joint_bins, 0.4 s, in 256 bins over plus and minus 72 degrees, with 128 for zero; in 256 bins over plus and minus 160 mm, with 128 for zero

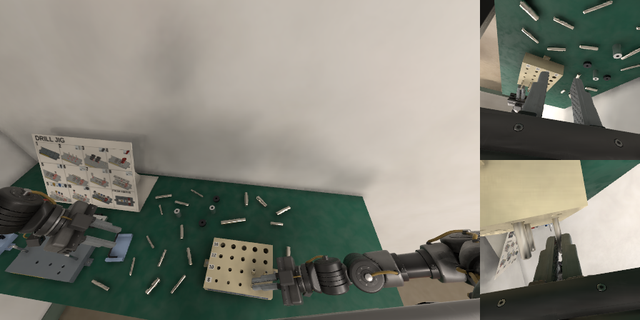R joints 33 51 -103 122 1 -1 24, 230 -64 78, 4 93 -36, -100 4 -1, 7. L joints 87 80 -103 127 -53 15 -133, 350 330 209, 0 -58 -82, 100 0 0, 30. Torso joints 849. Base. Camera 130 -6 725, 68 -5 -73, -8 -100 0

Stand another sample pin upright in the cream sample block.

127 127 128 125 128 130 127 0 128 128 128 128 128 128 128 69 128 128 128 128
